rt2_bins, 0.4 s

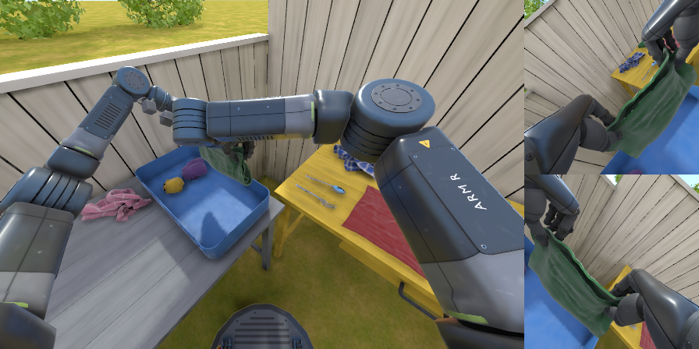R 506 77 1050, 15 -7 -99, 89 -43 17, 3, tips 12 35 125, 21 52 126, 2 54 127, -13 48 122, -27 49 109. L 628 212 1051, 9 -15 -98, -49 85 -17, 2, tips 19 -34 125, 22 -52 126, 9 -51 127, -12 -47 122, -27 -48 109. Base. Head 0 43. Camera 97 2 1384, 70 0 -71, 0 -100 0

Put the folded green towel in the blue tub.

0 133 131 107 128 128 130 255 128 128 128 128 128 128 128 128 128 128 128 128 128 128 128 132 131 107 128 128 130 255 128 128 128 128 128 128 128 128 128 128 128 128 128 128 128 128 128 128 128 128
